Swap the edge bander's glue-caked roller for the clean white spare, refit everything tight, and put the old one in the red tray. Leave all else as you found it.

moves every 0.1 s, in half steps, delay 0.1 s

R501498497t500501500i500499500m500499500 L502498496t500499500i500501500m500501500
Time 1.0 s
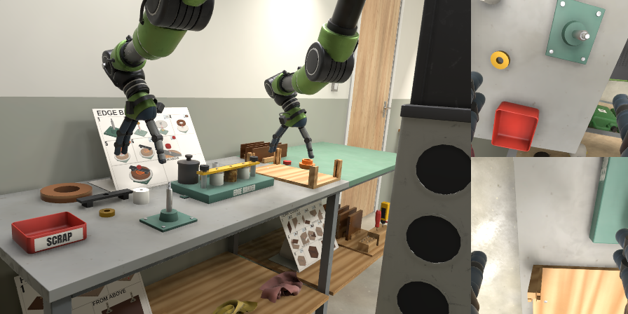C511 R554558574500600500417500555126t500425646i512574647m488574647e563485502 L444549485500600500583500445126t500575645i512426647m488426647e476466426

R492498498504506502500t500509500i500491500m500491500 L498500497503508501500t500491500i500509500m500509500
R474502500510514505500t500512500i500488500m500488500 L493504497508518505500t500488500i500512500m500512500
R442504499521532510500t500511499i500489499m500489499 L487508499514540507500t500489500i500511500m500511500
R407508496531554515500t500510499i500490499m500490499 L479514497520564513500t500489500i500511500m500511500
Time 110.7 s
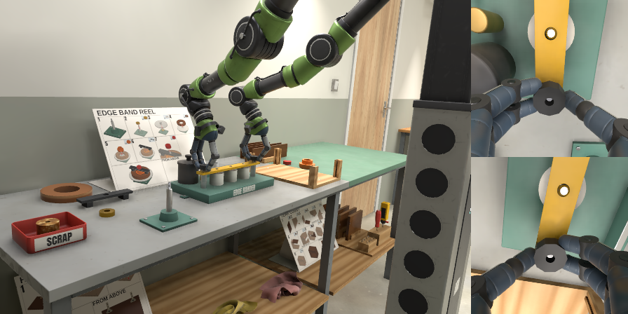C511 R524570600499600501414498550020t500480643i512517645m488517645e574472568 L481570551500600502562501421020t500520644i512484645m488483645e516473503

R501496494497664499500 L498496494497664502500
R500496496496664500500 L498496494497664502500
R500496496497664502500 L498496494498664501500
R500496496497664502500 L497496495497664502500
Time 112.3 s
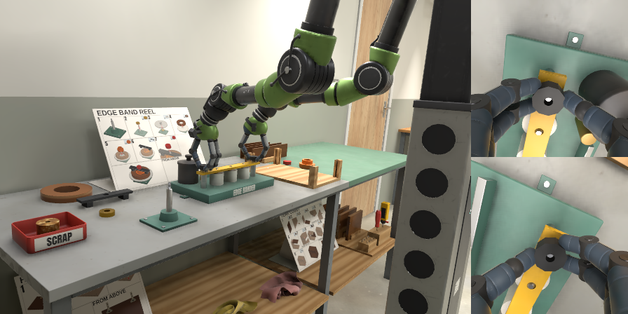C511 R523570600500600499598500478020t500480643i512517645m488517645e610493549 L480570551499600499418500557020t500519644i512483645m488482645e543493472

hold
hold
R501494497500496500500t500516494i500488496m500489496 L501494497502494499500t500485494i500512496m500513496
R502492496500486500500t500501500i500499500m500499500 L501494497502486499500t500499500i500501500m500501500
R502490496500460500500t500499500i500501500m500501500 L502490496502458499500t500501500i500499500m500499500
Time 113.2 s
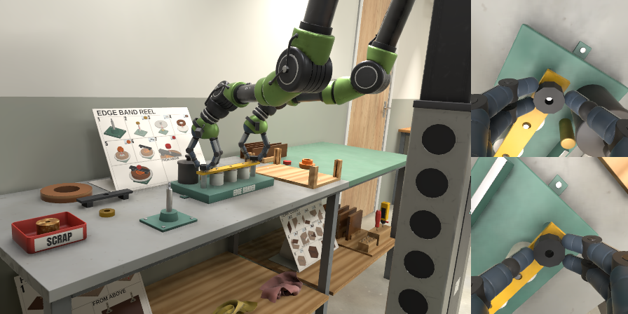C511 R524568599502600500598498519028t500476644i512521646m488521646e609492551 L480568550501600500402501519028t500524644i512480645m488478646e542492474

R498496501497340502500i500503500m500504500 L498498501499340503500t500504501i500494501
R497496499497338502500t500498500i500504500m500504500 L500498500498338501500t500502501
R499496498496336500500t500497502m500504501 L501496497498336501500m500499500
R501496494497336499500i500503501m500503501 L502496496497336499500
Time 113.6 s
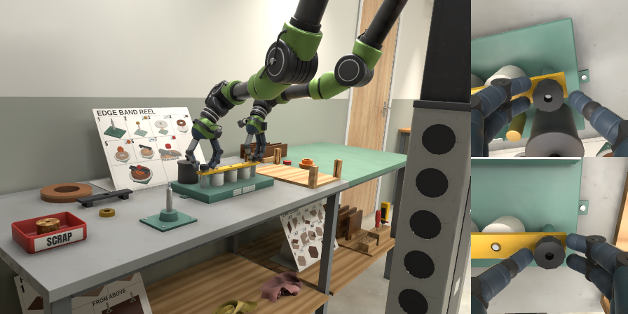C511 R523568600500600502550498587033t500474644i512525646m488525646e598487561 L480569551500600502421501438038t500529645i512473646m488473647e536488487

R503494493496336498500t500498501 L501494494496336498500
R503494493498336497500 L501496494496336498500
R504494495498336497500 L503494493496336498500
R504496495498336497500 L504496495498336497500
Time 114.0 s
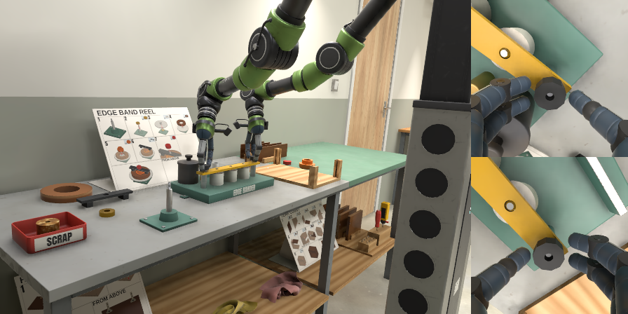C511 R523568600499600501464498593038t500472645i512527647m488527647e584478569 L480569551499600502498502400038t500529645i512473646m488473647e526479500

R507496496500336496500 L506494494500336496500
R507494496501336497500 L506494494500336496500
R507494496502336496500 L507494496501336494500
R505494497503336498500 L507496496501336494500
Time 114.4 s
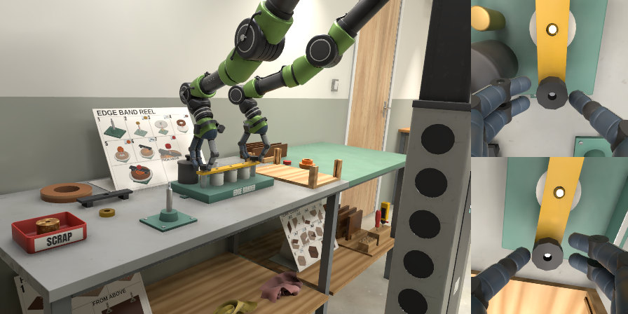C511 R523568600498600499405498531038t500472645i512527647m488527647e575473568 L480568551498600500576502435038t500529645i512473646m488473647e518474502

R506496498503336498500 L506496498502336496500
R504498500503336498500 L506496498502334496500
R506498501506336498500 L506496498503334498500
R506498501504336500500 L507496500505336497500
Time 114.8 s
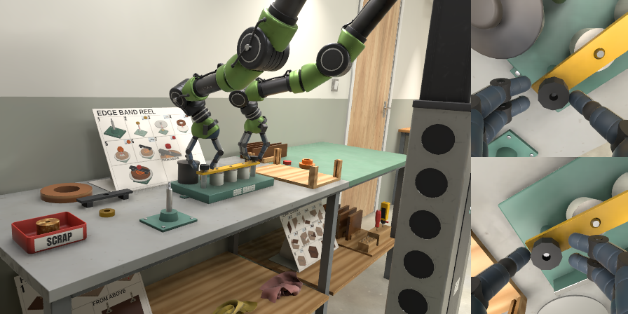C511 R523568599499600498416498446038t500472645i512527647m488527647e581480559 L480568551498600498598502518038t500529645i512473646m488473647e519480492

R506498501506336501500 L507498500506336498500
R506498501506336501500 L506498501506336498500
R504500502506336501500 L504500502504336500500
R502502503504344502500 L504502502506344501500
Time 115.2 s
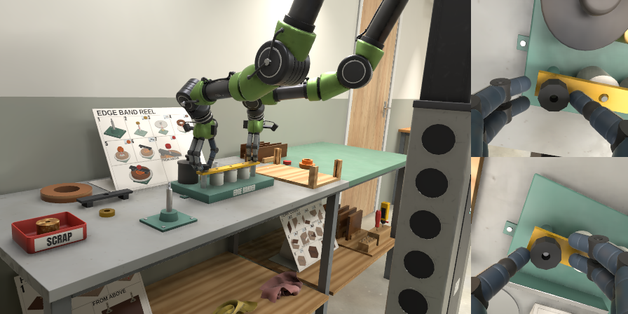C511 R524568599501600497488498401038t500472645i512527647m488527647e596489551 L480568550500600497548502588039t500529645i512473646m488473647e530489479

R500502504505354504500 L502502503506356501500
R498500504504384507500 L502500506507386503500
R499498506504428507500 L502498506507426503500
R499498503503464505500
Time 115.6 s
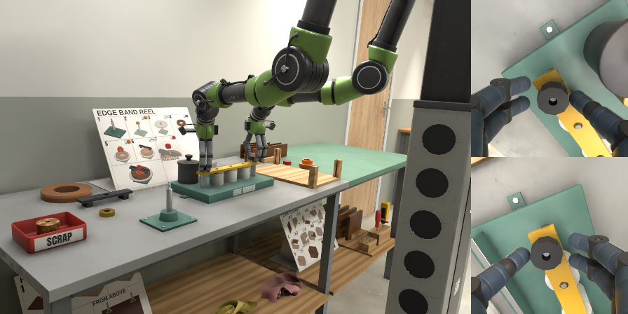C511 R524569599502600499559498419038t500471645i512527647m488527647e607492548 L480569550501600499476502597039t500529645i512473646m488473647e540493472

hold
hold
hold
hold
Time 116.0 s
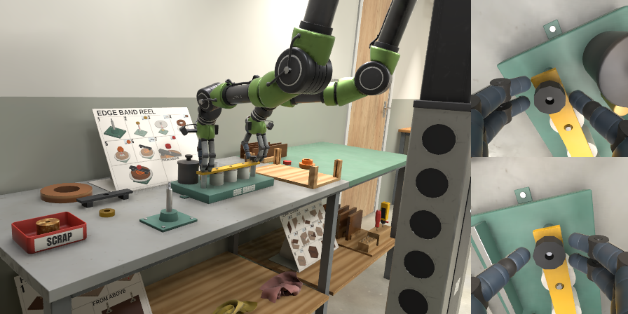C511 R523569600500600500566500425038t500471645i512527647m488527647e610493547 L480569551500600500466500594039t500529645i512473646m488473647e541493470

Rt500508500i500491500m500492500 Lt500492500i500507501m500509500
R500500500500502500500t500512500i500488500m500489500 L500500500500502500500t500488500i500511501m500512500
R500500500500506500500t500503499i500497499m500497499 L500500500500504500500t500497500i500501500m500501500
R500500500500512500500t500512495i500491496m500491496 L502500499500512500500t500492497i500505498m500505498
R502500499500540500500t500523489i500482493m500482493 L502500496498540501500t500481491i500514494m500515494
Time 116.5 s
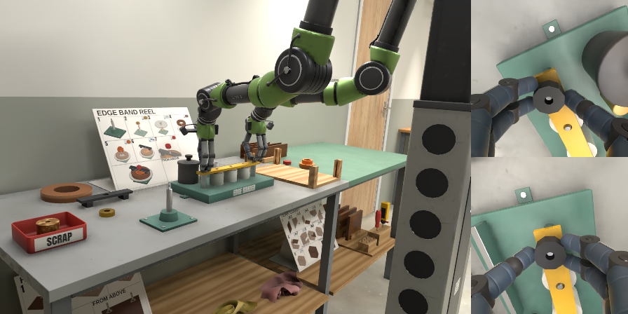C511 R523569600500600500566500425025t500478646i512520647m488520647e609493547 L480569551500600500467500594025t500522646i512480647m488480647e541493471

R503498498500572500500t500531484i500476490m500476490 L503500498498572501500t500470484i500523490m500524489
R503498498500608500500t500529485 L502498496500610500500t500470484i500521491m500523490
R503496498502636499500t500530485m500477491 L502498496500636500500t500469484i500521491m500525489
R503496498502654499500m500478491 L504496495502654499500
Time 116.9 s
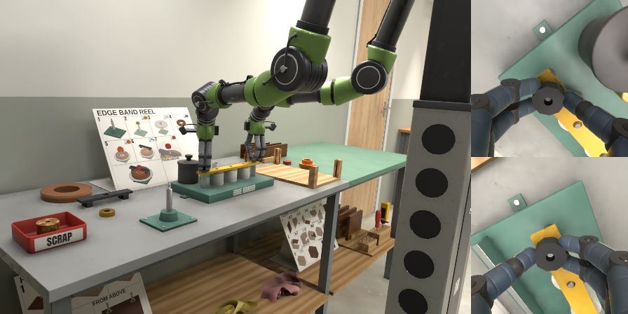C511 R523569600500600499540499408020t500480644i512517645m488517645e606492548 L480569551500600499497501600020t500519644i512483645m488482645e538492472

R503496498503662498500 L504496495503662498500
R505496497503664498500 L503496493502664496500m500524490
R504496495502664496500 L501496494501664497500
R504496495501664497500 L501496494500664496500
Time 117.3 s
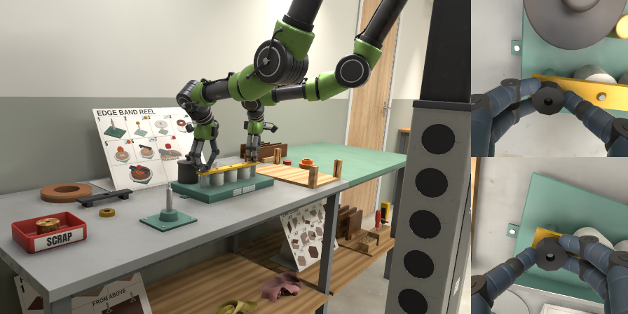C511 R524570600499600499458498409020t500480644i512517645m488517645e593487552 L481570552498600499573502569020t500519644i512483645m488482645e528488481

R504496495501664497500 L501496494498664497500
R504496495500664496500 L500496493498664497500
R503496493498664497500 L500496493498664497500
R503496493498664497500 L499496491498666497500
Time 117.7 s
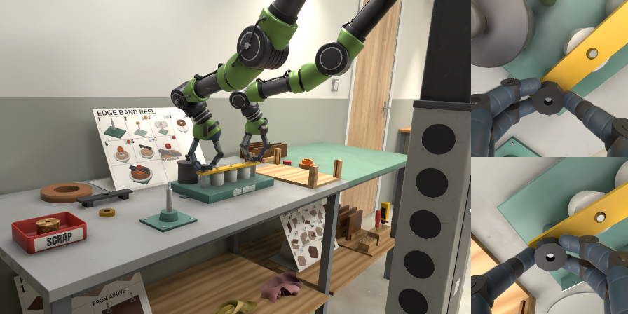C511 R524570600498600500403498475020t500480644i512517645m488517645e579478561 L481570551498600501599502487020t500519644i512483645m488482645e518478495

R501496494498664497500 L497496492497666499500
R501496494496664498500 L497496492497666499500
R500496493497664499500 L497496492497664502500
R498496494497664499500 L497496495497664502500
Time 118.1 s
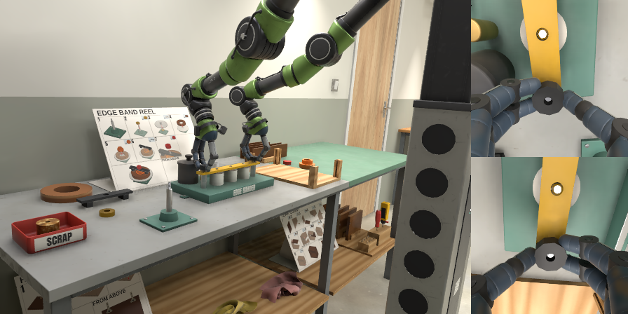C511 R524570600500600501419499559020t500480644i512517645m488517645e575471570 L481570551500600502553502415020t500519644i512483645m488482646e518473504

R498496494498664501500 L497496495497664502500
R500496496497664502500 L497498495497664502500
R498496497498664504500 L495498496497664502500
R498496497498664504500 L496498498499664503500
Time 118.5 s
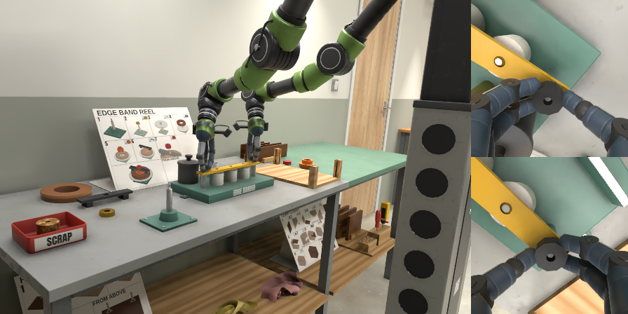C511 R524570600501600502495498600020t500481644i512518645m488518645e586480568 L481570551501600501467502406020t500519644i512483645m488482646e528480498

R498496497498664504500 L496496498499664503500
R499496498498664501500 L499498498499664503500
R499496498499662503500i500477490m500477490 L499498498500662504500
R499496498499654503500 L499498498500654504500
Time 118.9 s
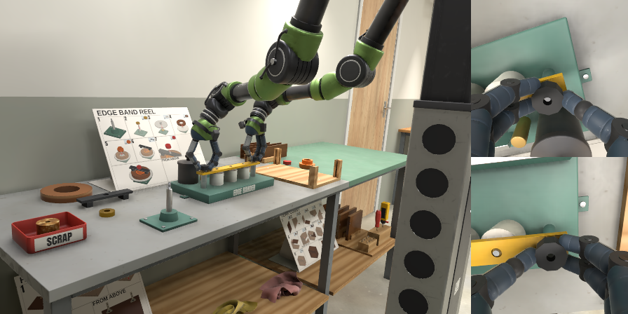C511 R523570600501600501575498567020t500481644i512518645m488518645e601489559 L480570551502600500406502466020t500519644i512483645m488482646e537489485

R501496497500644504500 L501496497502644503500
R499496498502614506500 L501496497503614505500
R499496498502572506500 L501496497503572505500
Lt500471485i500522491m500526489
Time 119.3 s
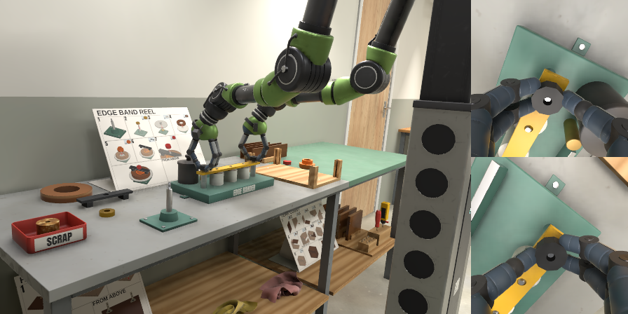C511 R523570600501600499600498494020t500481643i512518645m488518645e609492551 L480570551501600499410502543020t500519644i512483645m488482646e542493474

hold
hold
Rt500524489i500481492m500481492
Rt500521491i500483493m500483493 Lt500475489i500518493m500522491
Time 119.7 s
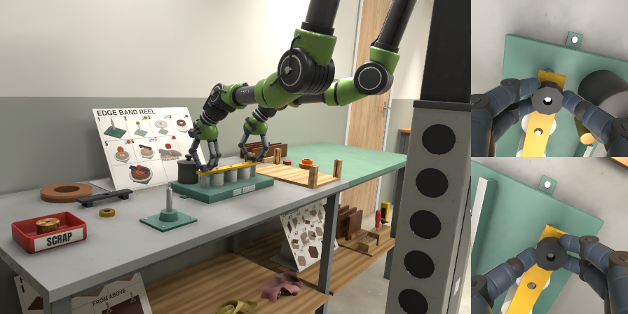C511 R523570600500600500598500479020t500481644i512518645m488518645e611493549 L480570551500600500417500556020t500519644i512483645m488482646e543493472

R501496497500498500500t500511496i500491497m500491497 L501496497500498500500t500487495i500509497m500511496
R503494498500494500500t500501500i500499500m500499500 L502494496500494500500t500499500i500501500m500501500
R503492498500476500500t500499500i500501500m500501500 L502492496500476500500t500501500i500499500m500499500
R503488498500444500500t500498500i500502500m500502500 L502490496500446500500t500502500i500498500m500498500
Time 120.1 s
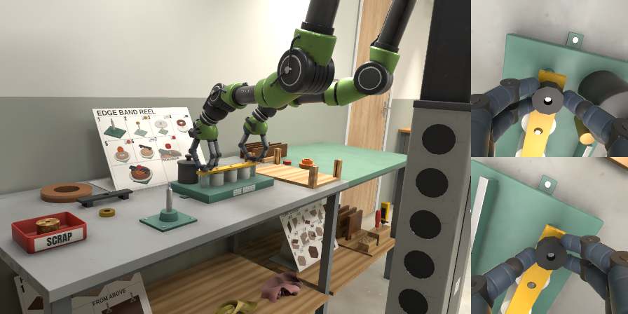C511 R523569600500600500598500480023t500479644i512519646m488519646e610493549 L480569551500600500416500555023t500521645i512482646m488480646e543493472

R503488498502408499500t500497500i500503500m500503500 L502490496500408500500t500502500i500496500m500497500
R502492496500376500500t500496500i500505500m500506500 L503492498500376500500t500504500i500493500m500494500
R501496497500354500500t500494500i500505500 L502496499500354500500t500506500i500493500
R499498498498342501500i500504500m500504500 L498496501499342503500t500506500
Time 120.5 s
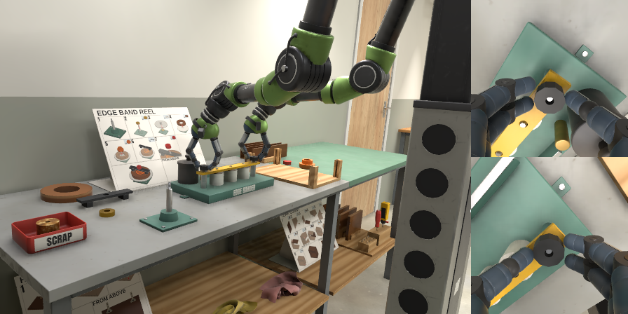C511 R524568599501600501596498529032t500475644i512524646m488524646e608492552 L481568550501600500400501509032t500525645i512476646m488476647e542492476

R497496499497338502500t500498501 L498496501498338504500t500502501i500498501
R499496498496338500500i500502501m500502501 L497496499497336502500i500499501m500499500
R501496497496338500500 L501496497497336499500
R502496496497336499500m500501500 L501496494497336499500
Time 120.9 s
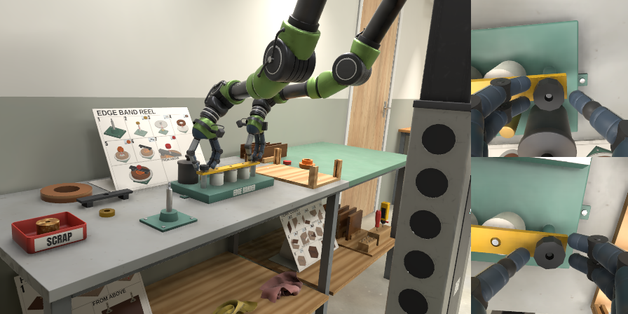C511 R523568600500600502540498592039t500471645i512527647m488527647e597486562 L480568551500600502429501430039t500529646i512473647m488473647e535487489

R503494493498336497500 L501496494496338498500
R503494493498336497500 L503494493496338498500
R506494494500336496500 L503494493498336497500
R506494494500336496500 L504494495498336497500
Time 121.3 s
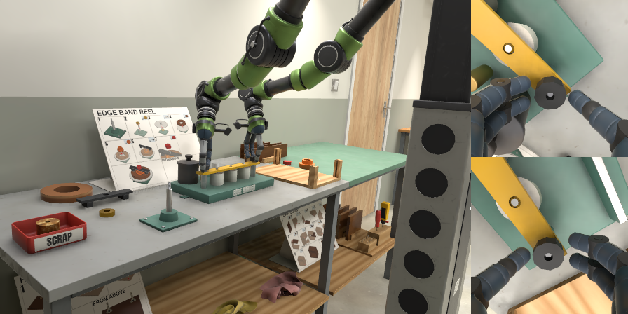C511 R523569600498600501454498589039t500471645i512528647m488527646e582477570 L480568551499600501509501400038t500528646i512473647m488473647e525477501

R506496494500336496500 L504496495500336496500
R505496497502336496500 L504496495500336496500
R505496497502336496500 L506496494502336496500
R506496498503336498500 L507496496502336496500
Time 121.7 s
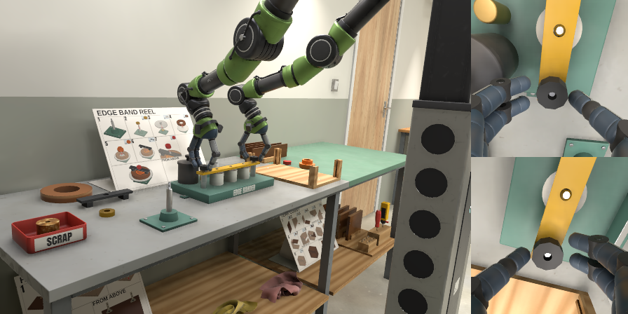C511 R523568600498600499402498521039t500471645i512528647m488528646e575473567 L480568551498600500583501444038t500528646i512473647m488473647e517473502

R506496498503336498500 L506496498503336498500
R507496500503336498500 L506496498503336498500
R506496501504336500500 L506496498505336497500
R506498501504336500500 L506498501505336497500
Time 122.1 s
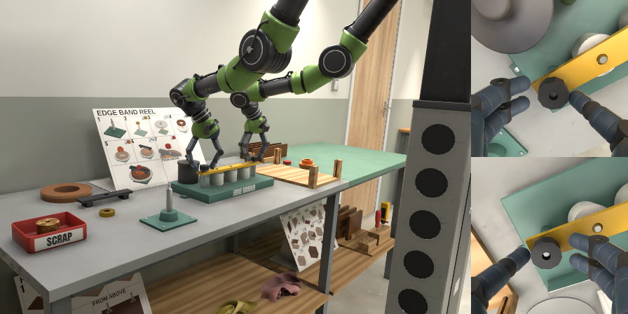C511 R523568599499600498422498438039t500471645i512528647m488528646e583481558 L480568551498600498596502529038t500528646i512473647m488473647e521482490

R504498502506334501500 L506498501506334498500
R504500502506334501500 L504500502504334500500
R504502502505340504500 L504500502506340501500
R502502503505350504500 L504502502506350501500
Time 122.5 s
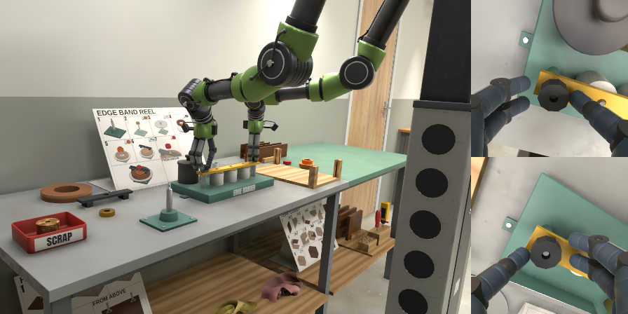C511 R524569599501600497499497400039t500471645i512528647m488528646e598489550 L480569550500600497538503593039t500529646i512473647m488473647e532490478

R499502503505366504500 L502502503507366503500
R498500504506406506500 L500500504507406503500
R498498504
R499498503502478503500 L499498503504478502500
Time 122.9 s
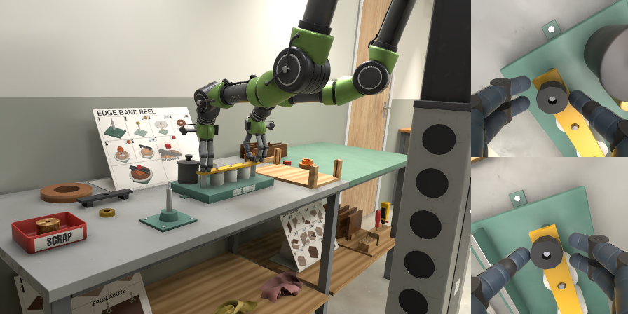C511 R524569599501600499562499421039t500471645i512528647m488528646e608493547 L480569551501600499472501596039t500529646i512473647m488473647e540493471

R500498500501492502500
R502498499 L502498499
hold
hold
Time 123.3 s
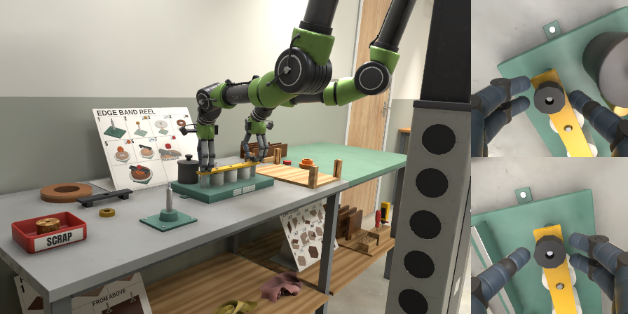C511 R523569600500600500566500425039t500471645i512528647m488528646e609493547 L480569551500600500467500594039t500529646i512473647m488473647e541493470

Rt500504500i500495500m500496500 Lt500495500i500504500m500504500
Rt500512500i500488500m500488500 Lt500488500i500512500m500512500
R500500500 L500500500t500491497i500507498m500507498
Rt500508498i500494498m500495499 Lt500481492i500514495m500514495
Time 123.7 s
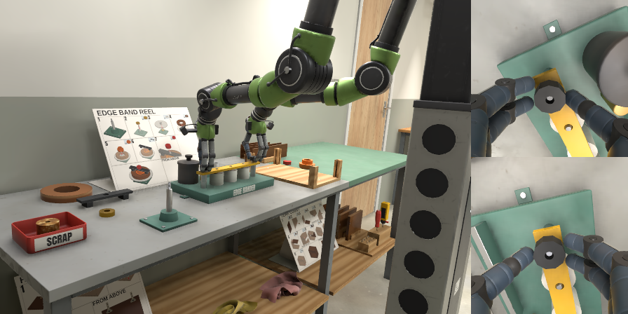C511 R523569600500600500566500425026t500477646i512521647m488521647e610493547 L480569551500600500467500594026t500523646i512479647m488479647e541493470

Rt500517492i500488494m500489495 Lt500471485i500520491m500520491
Rt500527485i500479490m500480491 Lt500470484i500522491m500522491
Rt500528484i500477490m500478490 Lt500470484i500523490m500523490
Rt500530484i500475490m500475490
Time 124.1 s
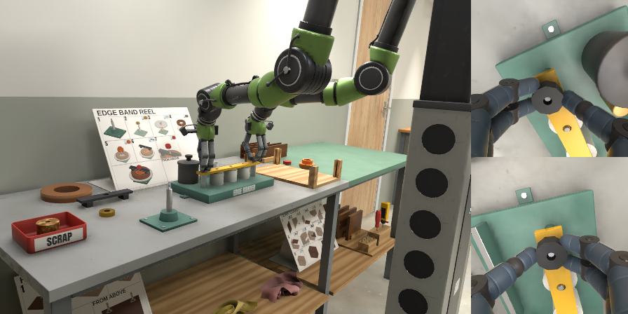C511 R523569600500600500566500425021t500481644i512518646m488519646e609493547 L480569551500600500467500594021t500519644i512482645m488481645e541493471

R502496496500502500500i500475489 L502496496500502500500t500471485i500523491
R502496496500504500500 L502496496500504500500
R502496496500512500500 L502496496500512500500
R502496496500542500500 L502496496500542500500
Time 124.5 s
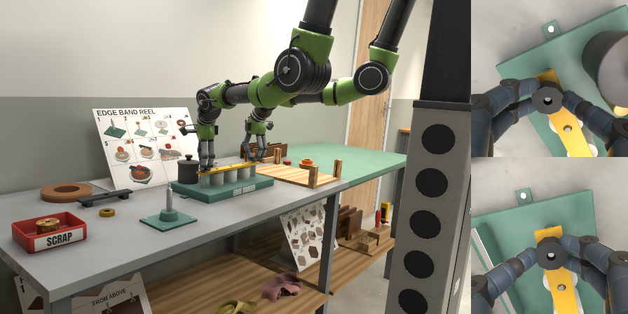C511 R523569600501600500565499424020t500481644i512518646m488519646e609493547 L480569551500600500468500595020t500519644i512482645m488482645e541493471

R502498496500578500500 L502496496500578500500
R504498495500616500500 L504498495500616500500
R504498495503642501500 L504498495502640499500
R504498495504656500500 L504498495502656499500
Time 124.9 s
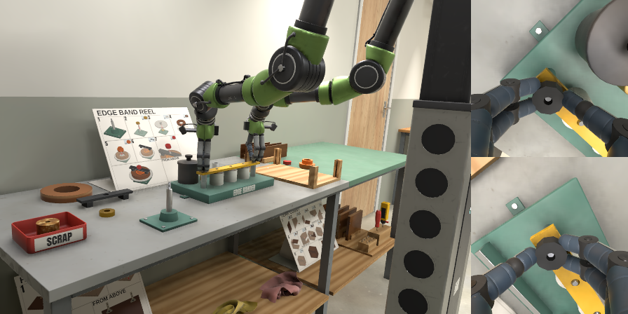C511 R523569600500600498529498404020t500480644i512517646m488518646e606492548 L480569551500600498509502600020t500520644i512483645m488482645e538492473

R502496496504662500500 L504496495503662498500
R502496496503664498500 L503496493502664496500
R502496496502664496500 L503496493502664496500
R502496496501666497500 L500496493500666496500
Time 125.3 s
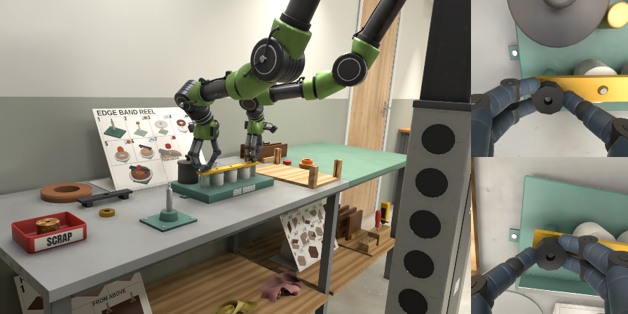C511 R524569600498600499446498416020t500480644i512517645m488518646e593487552 L481569552498600499581502558020t500520644i512483645m488482645e527487482

R504496495501666497500 L500496493500666496500
R503496493500664496500 L500496493498664497500
R501496494500664496500 L500496493498664497500
R501496494498664497500 L499496491496664498500
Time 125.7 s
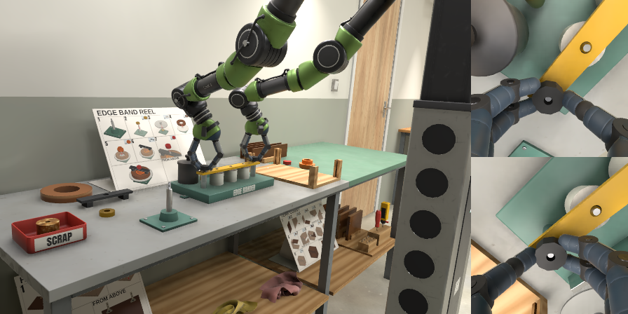C511 R524570600498600500401498489020t500480644i512517645m488518646e579478561 L481570551499600501596502473020t500520644i512483645m488482645e518478495

R501496494498666497500 L497496492497664499500
R501496494496666498500 L497496492497664499500
R500496496497666499500 L497496492496664500500
R500496496497664499500 L497496495497664502500
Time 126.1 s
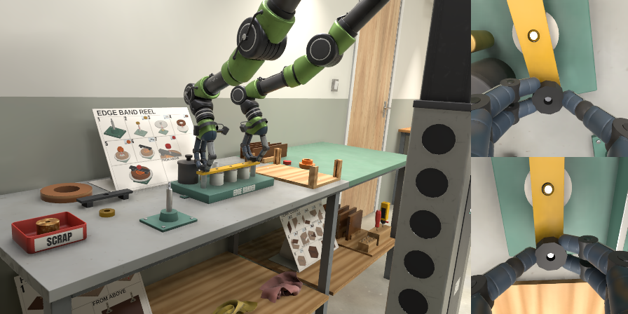C511 R524570600499600501429499570020t500480644i512517646m488519646e575472570 L481570551500600502540502409020t500519644i512482645m488482645e518473504

R500496496497664499500 L497496495497666502500
R500496496497664499500i500477490m500475489 L497496495497666502500
R498496497498664501500 L495496496498664504500
R498496497498664501500 L496496498498664504500
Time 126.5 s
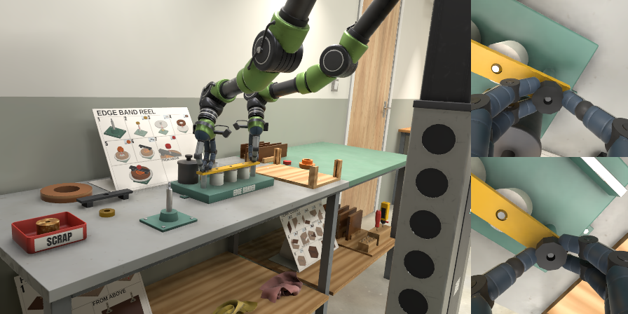C511 R524570600501600502509498600020t500481644i512517646m488519646e587480568 L481570551501600501454502411020t500519643i512482646m488482645e528481498

R500496496498656504500 L498496497498656504500t500472486i500524489m500522491
R500496496498616504500 L500496496498616504500
R501496494498570504500
L502496492499530503500i500527488
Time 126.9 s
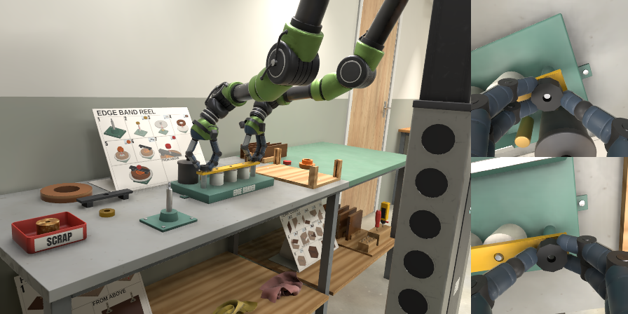C511 R523569600501600500575499566019t500481644i512516645m488520646e600488560 L480569551501600500406501467020t500518643i512480646m488483645e537489486

Rt500529486m500473488
hold
hold
R505496492t500523490i500484493m500479491 Lt500479491i500521492m500516494
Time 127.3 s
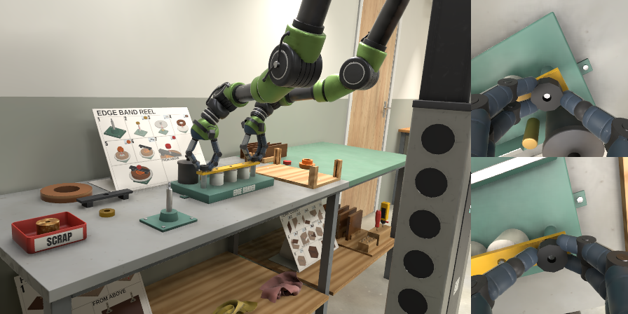C511 R523569600500600500580500560019t500481644i512515645m488520646e602489558 L480569552500600500404500473020t500518643i512480646m488483645e539490483

R506494494t500508497i500494498m500492498 L503494493t500493498i500508498m500506498
Rt500499500i500501500m500501500 Lt500501500i500499500m500499500
R505492492t500498500i500502500m500502500 L502492492t500502500i500498500m500498500
R505488492t500497500i500503500m500502500 L503490491t500503500i500498500m500497500
R506482491t500497500i500503500m500503500 L505484490t500504500i500498500m500496500
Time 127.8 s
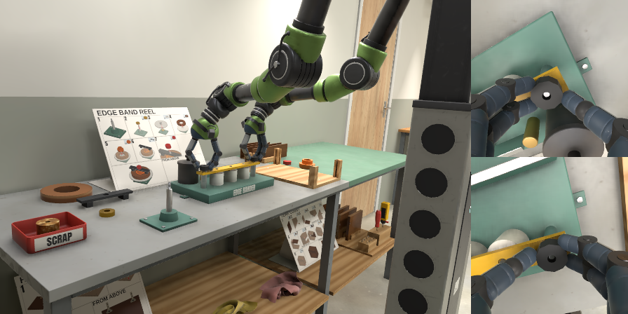C511 R523569600500600500580500559024t500479644i512518646m488523647e603489558 L480569552499600500403499474025t500521644i512477647m488481646e539490483

R506464491t500491501i500512500m500508500 L506466491t500509501i500492500m500490500
R510444489i500513500 L510444489t500508501i500493500m500489500
R520424483t500494501 L520424483t500506501m500492500
R532412472i500503500 L534412471t500503501m500497501
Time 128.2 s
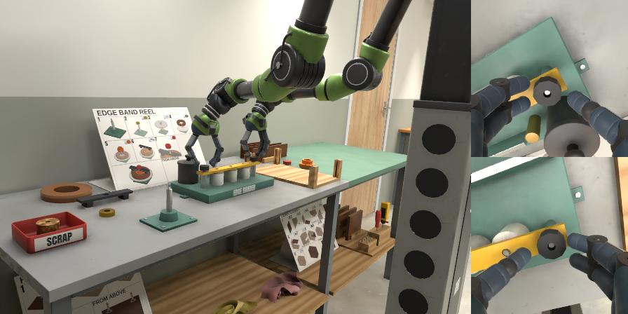C511 R524564599500600500581500559040t500471645i512528646m488529647e604490556 L480564550499600500403499475040t500528645i512471647m488471646e540490481

R548408460t500498500 L548408460
R555410453t500499500i500498500 L557412451t500501500m500501500
R552426455 L553428454t500501500
R541446464 L541446464
